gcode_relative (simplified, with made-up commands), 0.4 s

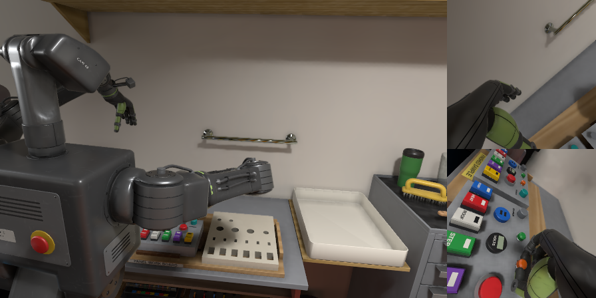R 500 -63 57, 1 0 -100, 23 97 0, 6, tips 18 32 106, 18 61 108, 7 44 63, -10 42 56, -22 41 51. L 528 149 427, 0 0 -100, -100 0 0, 96, tips 15 12 123, 21 -106 124, 4 -106 125, -13 -107 122, -28 -104 102. Base. Camera -393 -434 681, 93 20 -31, 22 -98 3

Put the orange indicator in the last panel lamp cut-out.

T1 G91 G1 X0.1 Y-0.1 Z-0.9
T1 M100 (thumb) 0.1 -6.9 3.2
T1 M100 (index) -1.6 9.9 4.5
T1 M100 (middle) 0.0 -0.3 0.0
T1 M100 (little) -0.8 -0.2 0.1
